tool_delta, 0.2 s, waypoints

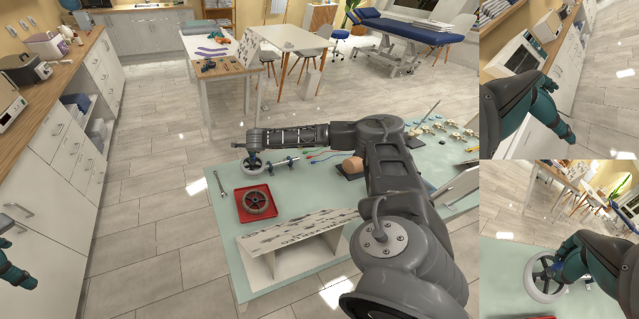R 60 636 610, 0 100 0, 16 0 99, 17, tips 15 29 124, 24 59 125, 7 63 126, -10 43 56. L -409 376 91, 0 100 0, 86 0 -51, 96, tips 15 12 123, 21 -106 124, 4 -106 125, -13 -107 122. Head -60 47. Camera 766, 0 73 68, 100 0 0

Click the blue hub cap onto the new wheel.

R499500506500500500485t501520494i498492497m499488495r500500500 L500500500 E501500
